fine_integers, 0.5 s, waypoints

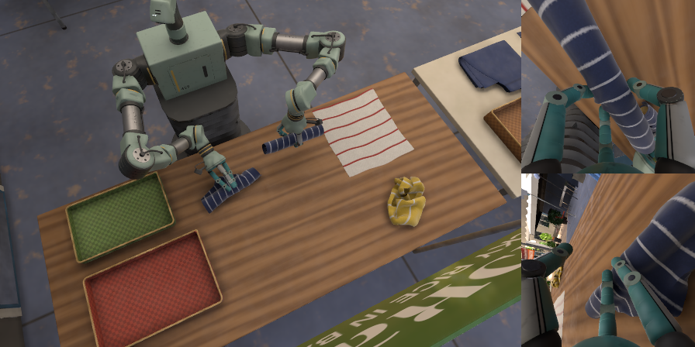R 507 -27 64, 88 21 -42, -40 -11 -91, 47, tips 0 -64 147, 12 8 155, -15 7 155. L 445 275 136, 3 0 -100, 100 0 3, 45, tips 0 39 148, 19 -18 145, -19 -18 144. Base. Camera 927 -88 1203, -34 16 -93, 41 91 1
50651,-2683,6387,-16612,12962,-8401,4699,0,-6418,14664,1186,779,15494,-1460,682,15526,44486,27460,13630,22027,22052,379,4511,0,3942,14754,1923,-1773,14492,-1884,-1804,14433,0,0,0

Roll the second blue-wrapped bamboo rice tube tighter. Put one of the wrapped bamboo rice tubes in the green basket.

52901,-2089,5886,-16633,12971,-8364,4902,0,-6441,14661,1223,1239,15547,-1488,784,15544,44471,27494,13719,22027,22049,402,3066,0,1932,14152,1144,-659,14036,-1064,-597,13965,-2,28,4
